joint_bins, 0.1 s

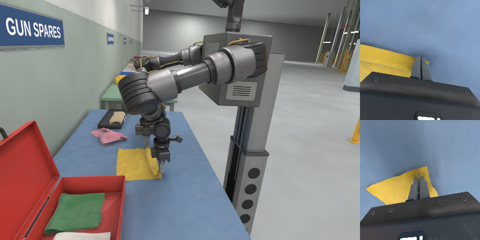R joints 75 18 -117 104 -57 -18 82, 396 -118 827, -5 9 -99, -100 0 5, 4. L joints 75 16 -122 116 -55 -26 13, 328 116 827, -5 -9 -99, -18 98 -8, 2. Torso joints 841. Base. Camera 399 973 1351, -15 -94 -32, -99 13 7

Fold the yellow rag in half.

128 129 128 131 127 126 130 0 127 127 128 130 127 126 131 0 128 128 128 128
